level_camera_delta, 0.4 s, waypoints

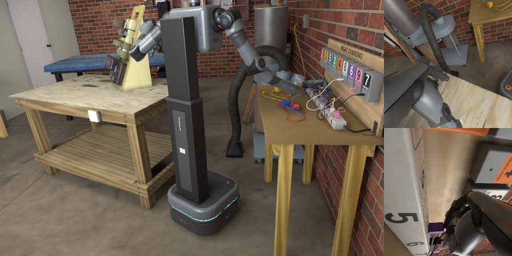R 715 502 1502, -5 44 -90, 87 -43 -26, 0, tips 15 39 107, 24 51 109, 6 45 64, -14 42 57. L -279 298 2171, -11 98 -18, -87 -18 -46, 71, tips 17 13 122, 29 -104 124, 6 -44 75, -13 -40 67. Base. Camera 1438, -3 39 92, 100 8 0

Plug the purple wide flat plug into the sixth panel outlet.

R496513496500500502501t505516490i499483487m500499501r500500500 L502499499500500500500t500500500i500498500m500500500r500500500 B500500500
